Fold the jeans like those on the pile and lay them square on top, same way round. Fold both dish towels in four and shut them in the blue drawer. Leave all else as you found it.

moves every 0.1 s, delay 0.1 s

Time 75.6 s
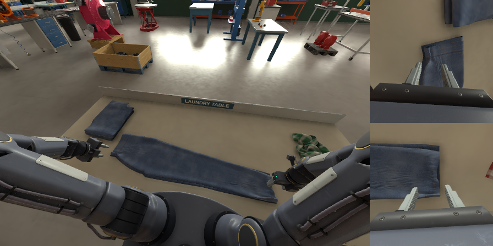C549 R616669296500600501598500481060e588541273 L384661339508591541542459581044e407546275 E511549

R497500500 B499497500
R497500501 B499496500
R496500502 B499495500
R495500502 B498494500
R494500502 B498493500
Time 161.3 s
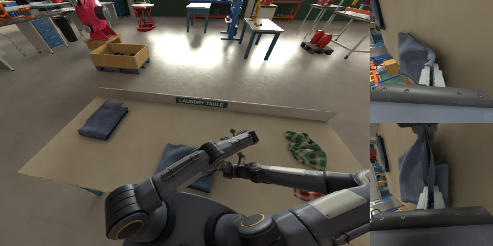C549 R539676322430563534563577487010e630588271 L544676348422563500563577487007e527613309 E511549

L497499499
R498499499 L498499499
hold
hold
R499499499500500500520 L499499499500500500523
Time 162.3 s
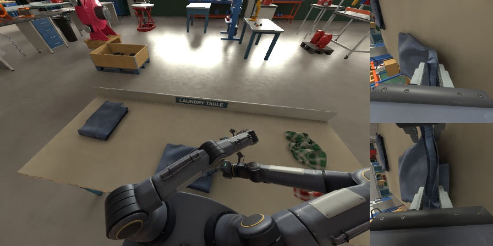C549 R538676322430563533563577488030e630588272 L544676348422563500563577487030e526612309 E511549

R499499499500500500480 L498499499500500500479
R500500499499500498500 L499499499499500497500
R501500499499500494493 L500501499499499493494
R502501498498500489500 L502502499498499489500
R504502497497500485512 L504504498497500486500
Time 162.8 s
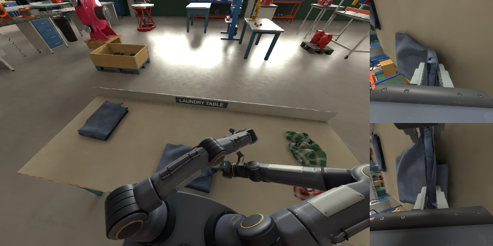C549 R539676322435569532569572486016e626582276 L544677348428569498569571487030e525606311 E511549

R507502497496500483500 L508505498496500483510
R509503497497500482500 L510506497496500482500
R512504496497500482500 L513507497496500482500
R516505496496500482500 L516507496497500482500
R519504496496500484500 L518506495497500483490
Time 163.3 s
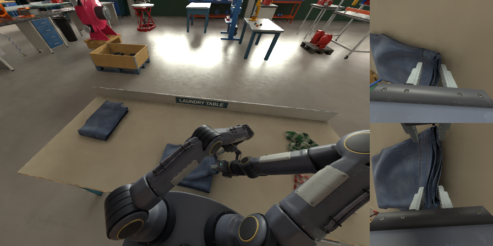C549 R545678320459587528587547483030e604560287 L551680347452587493587547483040e519593315 E511549

R521504496497500485500 L520505494497500485500
R522503495498500488500 L521504495498500488500
R523503494498500491500 L523503494498500491500
R523502494498500493500 L523502495499500493500
R522502494499500493503 L522502494499500493500
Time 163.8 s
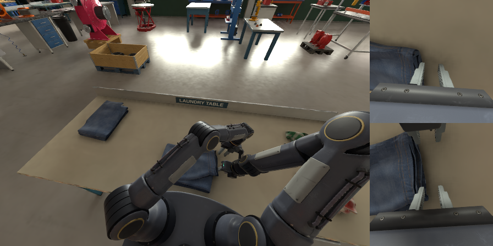C549 R557680318476594524594528481030e591551288 L562683345470595490594528481030e518592316 E511549

R516501496499500493500 L516500496499500493500
R510500497499500494507 L509500497499500494508
R504498498499500495500 L504497498499500495500
R502495498499500495512 L502493498499500496513
R501490499499500496500 L501488499499500496500
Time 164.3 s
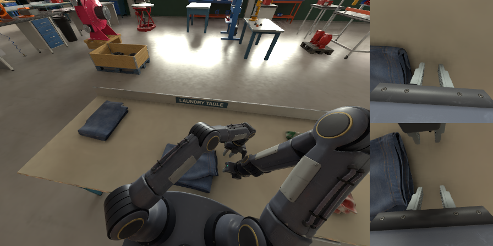C549 R562680317486596522596519481042e583548289 L568682344479597488596518481030e517591317 E511549

R500486499499500496505 L499485499499500496518
R500484499499500496500 L500481499499500497500
R499481499500500496506 L500478499499500497505
R500478499500500497500 L500475499500500497500
R500475499499500497500 L499472499500499496500
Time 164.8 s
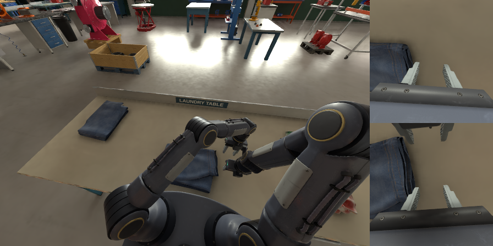C549 R563671317492597522597513481053e570539282 L568672344485598487597512480053e514583317 E511549

R500477500499500497500 L500473499
R499482500500500497500 L499480500499500498500
R500489499 L500488500
R499495499500500499503 L499495499500500499503
hold
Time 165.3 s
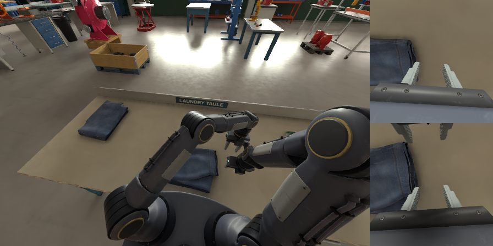C549 R563664317495598521598509481053e562534274 L569664344488598486598509481053e511578317 E511549

hold
hold
hold
hold
L488496502500500499500
L476493504
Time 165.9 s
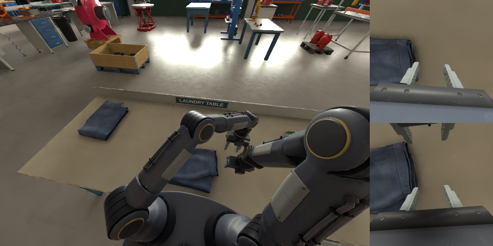C549 R563664317495598521598509481056e561534274 L569664343489598486598508481056e510576317 E511549

L462489507501500498503
L454488508501500498505
L450488509501500497500
L450489509501500498507
L450490509501500498500
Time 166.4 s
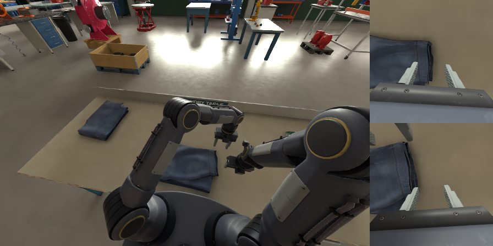C549 R563664317495598521598509481056e561534274 L548659348493599487598505481063e492561320 E511549

L451491508501500498500
L452493508501500498500
L453494507501501498504
L452496507501501497500
L453498506501500497500e462489500
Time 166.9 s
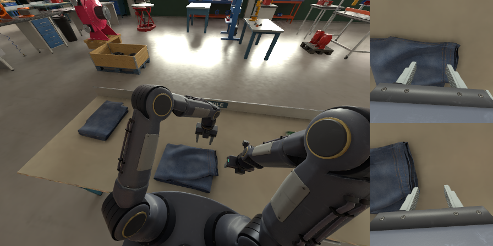C549 R563664317495598521598509481056e562534274 L523655352497599489598501480067e472551319 E511549

L453499505501499497500
L452500502501500497504
L453501498502500497500
L452501495502500497500
R500499499 L451501492502500496500
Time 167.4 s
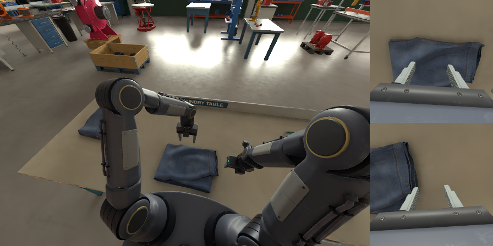C549 R563664317495598521598509481056e562535275 L499656353503600492598496481071e454546314 E511549

L452502489502500496503
L452504486502500496500
L452505484502500497500
L452506483501499497500
L454506483501499497503
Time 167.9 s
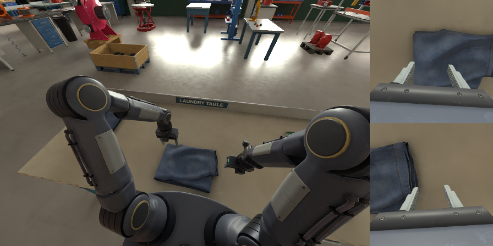C549 R564664317495598521598509481056e562535275 L475658347510599496597489480074e437542305 E511549

L462506485501500497500
L474504488501500498500
L487502493
hold
hold
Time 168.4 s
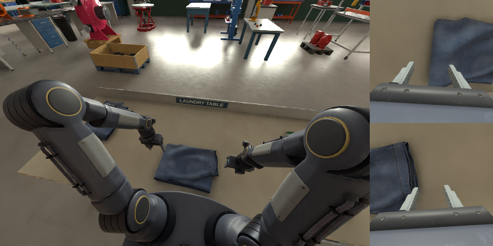C549 R564664317495598521598509481056e562535275 L460660341514599497597486481077e431541299 E511549

hold
hold
hold
L502500499
hold
hold
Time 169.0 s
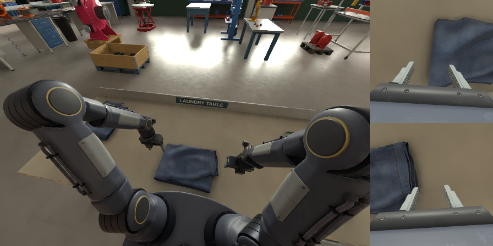C549 R564664317495598521598509481056e562535275 L461661341514599497597486481077e431541300 E511549

hold
R490500501498500502504 L503501497500500499497
R480501503497500503512 L507503494500500497500
R469504505495499505500 L512508491500500496500
R465507505494499506521 L514511490500500495500
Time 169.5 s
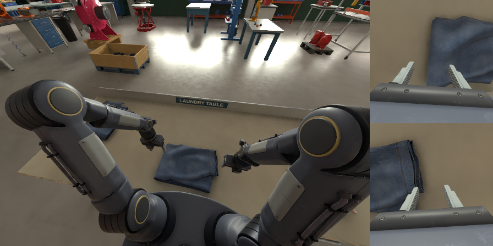C549 R556665319492598517597512481057e559536278 L463662340517599497597483481077e431541301 E511549

R467510505493499507500 L513515490499500495500
R471512504493499507513 L510517491499500495488
R479514502494499507500 L507519493499500496500
R486516500495499506500 L505521494500500496500
R492521499497499504500 L502524494500500497500
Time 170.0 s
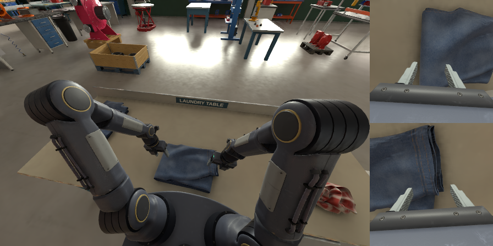C549 R543672320480598505596520480084e558541289 L468672336524597495595475481062e430546308 E511549

R495526499 L500526495
R498523499 L499523497
R499518499 L500518498
R500509499 L500509498
R500503499
